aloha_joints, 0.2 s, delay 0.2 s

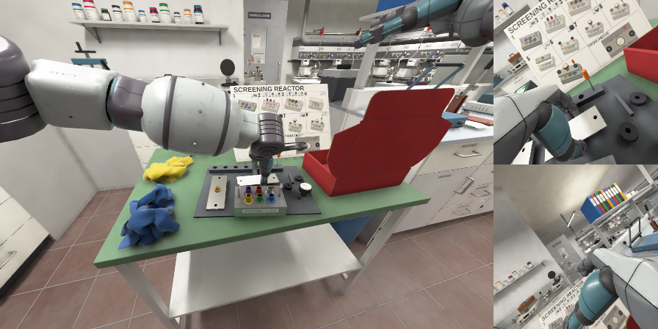R joints 80 60 8 134 -132 81 -77, 650 -363 452, 78 57 -26, 62 -75 24, 119, tips 21 -14 152, 30 130 154, 6 130 155. L joints 144 12 -109 103 65 -72 96, 741 -162 30, 2 0 -100, -100 3 -2, 50, tips 21 -23 153, 34 -93 155, 9 -93 154. Torso joints 284. Camera 265 -17 404, 83 -16 -54, -19 -98 0
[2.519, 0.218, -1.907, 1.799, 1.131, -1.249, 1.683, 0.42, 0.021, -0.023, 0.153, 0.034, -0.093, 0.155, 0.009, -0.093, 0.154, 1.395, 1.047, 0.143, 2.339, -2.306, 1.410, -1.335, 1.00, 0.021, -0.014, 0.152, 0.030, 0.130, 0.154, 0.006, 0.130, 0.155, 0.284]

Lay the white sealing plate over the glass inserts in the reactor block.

[2.569, 0.239, -1.870, 1.815, 1.191, -1.260, 1.629, 0.29, 0.023, -0.046, 0.148, 0.033, -0.080, 0.153, 0.008, -0.081, 0.151, 1.393, 1.046, 0.144, 2.340, -2.306, 1.410, -1.335, 1.00, 0.021, -0.014, 0.152, 0.030, 0.130, 0.154, 0.006, 0.130, 0.155, 0.285]
